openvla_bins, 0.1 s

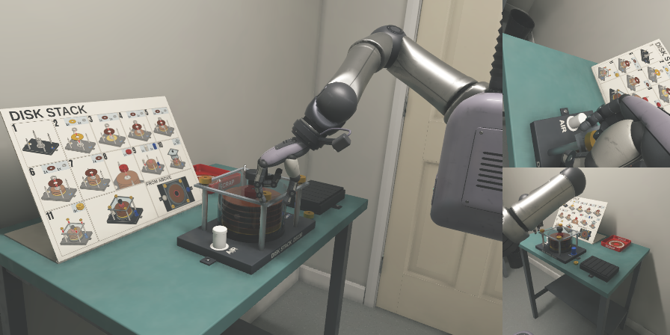R 43 55 741, -5 96 27, -100 -5 0, 18, tips 13 18 104, 13 61 105, 5 37 62, -9 34 55. Base. Camera 388, 5 -96 -27

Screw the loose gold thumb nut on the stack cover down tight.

127 128 131 128 128 128 61 128 128 128 128 128 128 128 128 128 128 128 128 128 128 128
